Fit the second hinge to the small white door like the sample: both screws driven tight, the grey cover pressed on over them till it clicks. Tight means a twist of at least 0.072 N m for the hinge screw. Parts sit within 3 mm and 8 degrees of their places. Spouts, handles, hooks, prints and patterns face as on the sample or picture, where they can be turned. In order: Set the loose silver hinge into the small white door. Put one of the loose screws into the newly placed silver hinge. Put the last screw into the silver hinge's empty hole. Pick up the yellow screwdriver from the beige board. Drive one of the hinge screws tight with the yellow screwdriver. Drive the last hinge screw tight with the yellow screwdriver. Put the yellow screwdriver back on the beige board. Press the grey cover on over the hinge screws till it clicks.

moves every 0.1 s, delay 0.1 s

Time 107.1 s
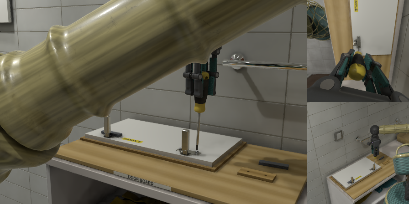C512 R528536448500600500574501567031e545475330

R501499503500448500500e507513504
R500499504500449500500
R501500504500449500500
R500500503500449500500e506512505
R499499503500448500500
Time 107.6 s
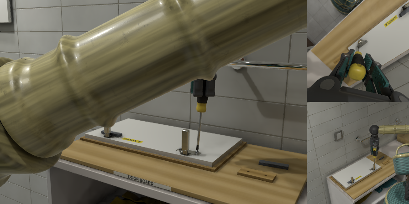C512 R530536450500600500487500599031e548481332

R498500504500448500500
R497500504500448500500e504508506
R497499503500448499500e505511506
R497499503500452500500
R497500502500459500500
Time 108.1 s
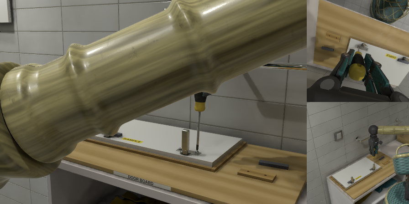C512 R529536452500600500411500545031e551487334

R497500501500474500500
R498500500500490500500
R499502500
R500504500
R500504500500509500500
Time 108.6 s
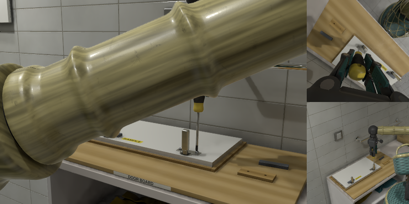C512 R528537452500600500401500515031e551488335

R500501499500521500500
R501501498500536500500e498496498
R502501498500547501500
R502501497500552501500
R501501497500554500500e496492496
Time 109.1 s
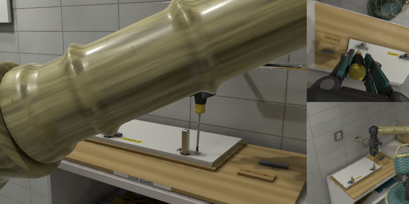C512 R529537451500600500426500568031e551486334

R500501497499554500500
R500501497499552501500
R499501496500551501500e496492496
R498501496500551500500e496492496
R497501497499552500500e495490498
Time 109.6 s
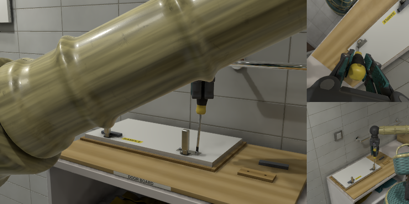C512 R529537449500600501515499599031e548482331

R497501498499552501500
R496501498499551500500
R496501498500552500500e492486498
R496501499500553500500e492486499
R496501500500554501500e490483501
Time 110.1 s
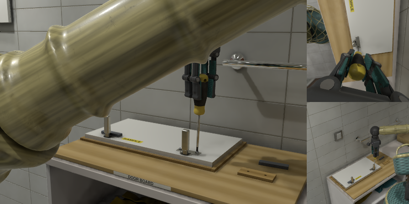C512 R528537448501600500590499543031e545475329

R496501501499554501500e488480502
R495501501499554500500e487479503
R496501502499554500500e486478504
R497501502500554501500e484476505
R497501503500555501500e482474507
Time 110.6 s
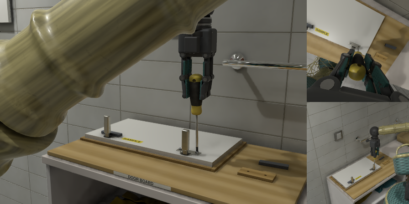C512 R526537449500600500584500446031e538465330

R497501504499555500500
R498501505499556501500e477472511
R499501505499556501500e476473511
R500501503500548500500e478476510
R500501502500536500500
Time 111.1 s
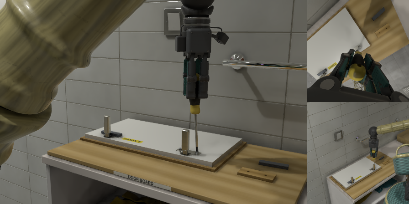C512 R525537451500600500498500400031e527450334

R500501502500521500500
R500501501499508500500
hold
hold
R500497500500501500500
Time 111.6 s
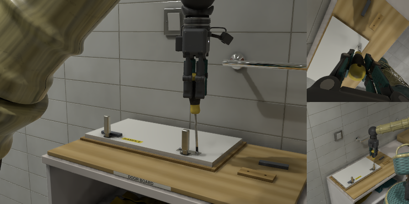C512 R525537451500600500471500404031e521444337

R500495500499499500500
R499495499499482499500e509509496
R498497498500463499500e520521491
R499499495500450500500
R500500495499446501500e526529490
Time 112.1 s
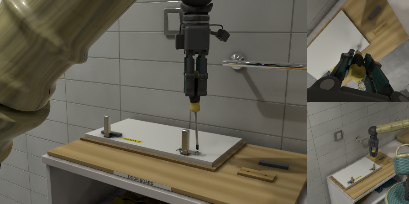C512 R525536451500600500507500400031e525448335

R500500496499444500500e526531492
R501500497500444500500e522529493
R502500497500445500500
R503499497500445500500e517524496
R502499498499446500500
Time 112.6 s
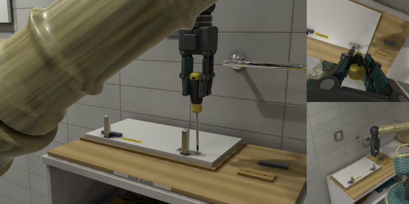C512 R526536448500600500590500455031e537463330

R503500499500446500500e514522499
R503500500500447500500
R504500500500448500500e511519500
R503499502500449500500e509516502
R503500502500448500500
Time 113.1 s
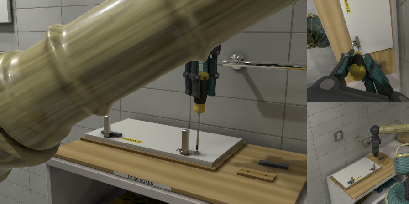C512 R528536448500600500586500550031e544474329

R502500503500448500500e507513504
R502499503500449499500
R502500504500449499500e506512505
R501499504500449500500e506512505
R500500504500449500500e506511504
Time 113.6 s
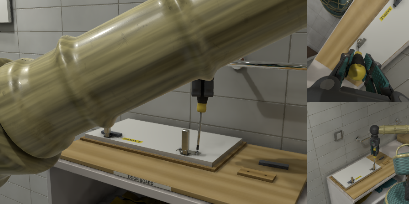C512 R530536450500600500508500600031e548481331

R499500504500448500500e505509506
R498500504500448500500e504508506
R497499504500448500500e504508506
R496499504500447500500e504508506
R496500503500451500500e503507505
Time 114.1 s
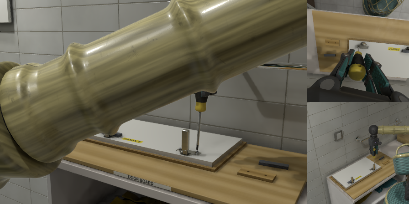C512 R529536452500600500422500563031e551486334

R496500502500458500500e502506504
R497499501500472500500
R499500500500488500500
R500502500
R500504500
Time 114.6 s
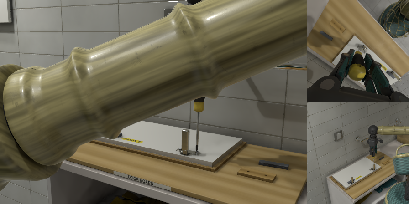C512 R528536452500600500401500515031e552489335

R500504500500509500500
R500502499500520500500
R501501498500534500500
R502501498499546500500e498495497
R502501497499552501500
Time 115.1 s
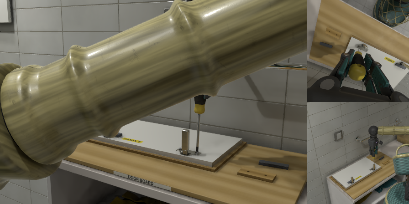C512 R529537452500600500414500551031e551487334

R501501497499553500500
R500501496500553500500e496492495
R499501496500552500500e497493495
R499501496500552501500e496492496
R499501496499552501500e495490496
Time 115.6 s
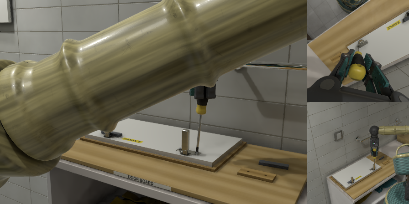C512 R530537450500600500495500600031e549484332

R498501497499551500500e495490497
R497501497499551500500
R496501497500552500500
R495501498500551500500e493487498
R495501499499551500500e493487500
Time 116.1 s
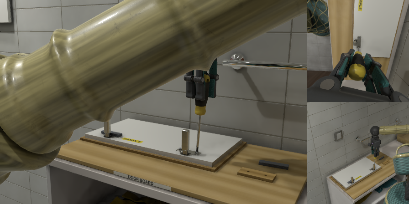C512 R528537448500600501579499561031e546477329

R496501500499551501500e491484501
R496501500500552501500e489482501
R495501501500553501500e488481502
R496501502499554500500e487479504
R496501503499554501500e485477506
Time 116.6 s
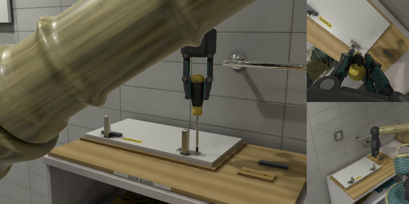C512 R526537448500600500595500469031e541469329

R497501504500555501500e483475506
R497501504500556500500e481473508
R498501505499556500500e479473509
R499501505499556500500e477472510
R500501504500550500500e477474510
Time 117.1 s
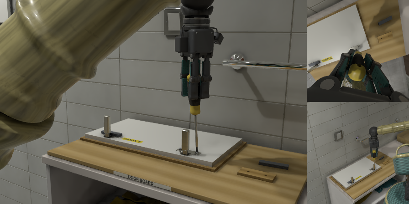C512 R525537450500600500522500402031e532455333

R500501503500539500500e481478508
R500501502500524500500
R500501501499511500500
hold
hold
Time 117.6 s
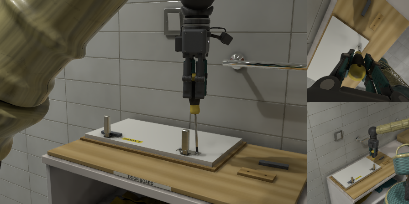C512 R525537451500600500471500404031e523446336

R500497500500501500500
R500495500500499500500
R499495499499482500500e509509496
R498497497499463499500e519520493
R499500496500451500500
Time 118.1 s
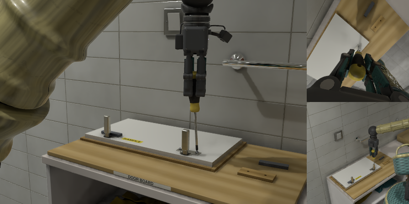C512 R525536451500600499489499401031e524447335

R500500495500446500500e524529490
R500499496500445500500e523529492
R501500496499446500500e520527494
R502500497499446500500e518525495
R503500497500446500500
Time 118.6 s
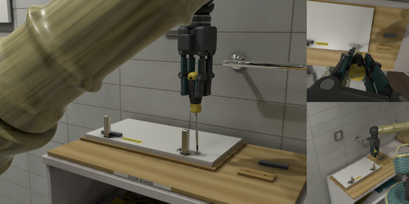C512 R526536449500600499577499437031e536462331

R503499498500446500500e514522497
R503500499500447500500
R504500500500448500500
R504499500499449500500e510517501
R503499501500448500500e510517502
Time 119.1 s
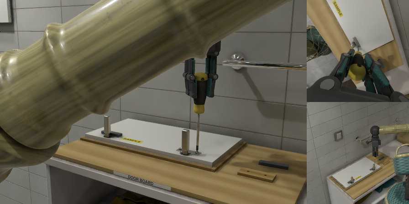C512 R528536448500600500595500530031e543473329

R503500503500448500500
R503500503500448500500e507512504
R502500503500452499500
R501500503500459500500
R500499502500471500500e504508502
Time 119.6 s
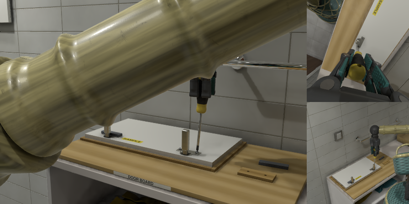C512 R530536449500600500533500594031e548480330

R500499501500487500500
hold
hold
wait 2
R499502500500501500500
R499505500500505500500
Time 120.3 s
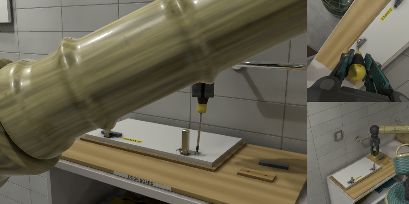C512 R530536449500600500516500599031e549482331

R498504500500514500500
R498501498500525500500
R497501497500538500500
R497501497500548500500e495491497
R496501498500552500500
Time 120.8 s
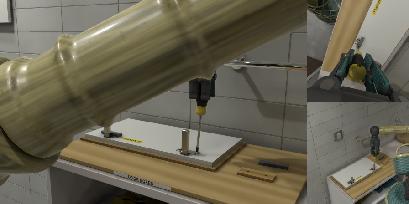C512 R529537449500600500550500586031e547480330

R495501498500553500500
R495501499500553500500e492485499
R495501500500554500500e492486501
R496501501500554501500e490483502
R496501502500553501500e488480503
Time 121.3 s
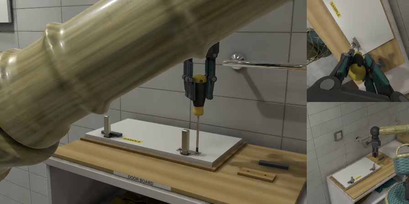C512 R527537448501600500600499506031e543473329

R495501503500554500500e486478504
R496501504500553500500e485478505
R497501504500553501500e484477506
R498501504500553501500e482475507
R498501505500553500500e480474508
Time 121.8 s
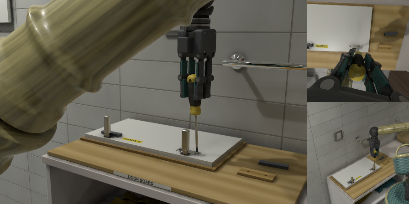C512 R525537449500600500559500419031e536461331

R499501505500554500500e478473510
R500501505500554500500e476473511
R500500500500498500500e501501500
hold
hold
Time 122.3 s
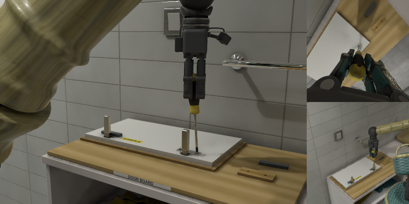C512 R525538451501600500494500400031e527451335

hold
hold
R498496501500502499508
R499492501500504500500
R499487500
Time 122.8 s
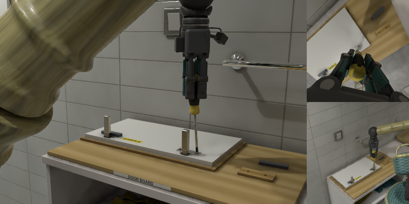C512 R525537451500600500504500400031e529452334

R499486498500502498500
R500492490499507494500
R501500482498515488500e481481492
R502508472498522482500
R502513466496527479500
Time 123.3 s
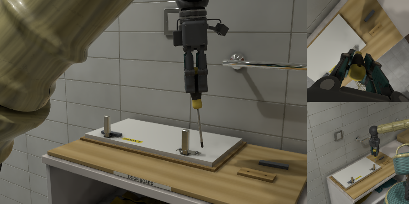C512 R525533447509600498491499400031e523446331

R502517461492530478500e451458518
R502519461488530479500e452463534
R503520462487529480500e454469545
R503520463487528481500e459477551
R501518472490521485500e472487546
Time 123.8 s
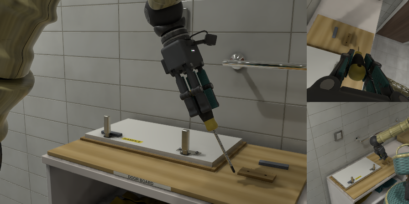C512 R527543427538587470441498419031e499427343

R501518481493514490500e485495536
R501517490496508495500e495500525
R500515498499503499500e503503514
R497511503502500501500e507504504
R495508505504500503500e509504495
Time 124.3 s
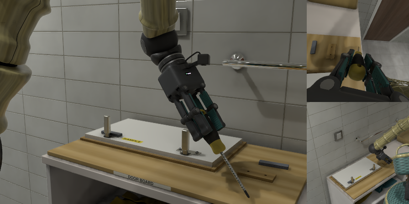C512 R527552417542576451424500436031e492425360

R493509507506500506500e512505490
R492511509509500508500e517508485
R491516511511500510500e524512480
R489521512513500512500e529516477
R489524512515500513500e534520474
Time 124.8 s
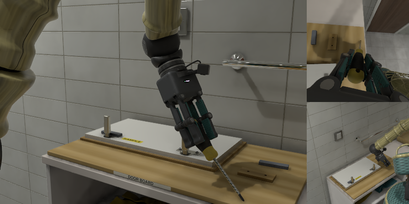C512 R523558422533586461424500435032e500428354

R490526512516500513500e537524471
R492527510516500513500
R494527507515499513500
R495523505513499511500e531528472
R496518503510500509500e526525476
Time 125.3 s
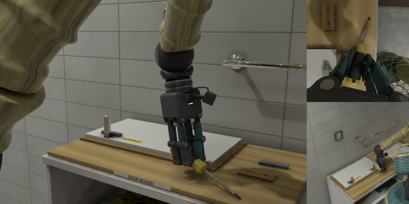C512 R519572427512598487424500435032e518441341

R498513502508500507500e519520482
R499510502506500505500e514515486
R499505501e508509492
hold
R499500500
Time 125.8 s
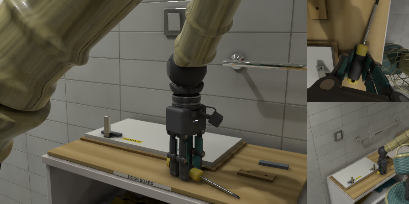C512 R518579429501600499424500435031e527450333

hold
R500500500500500500513
hold
hold
hold
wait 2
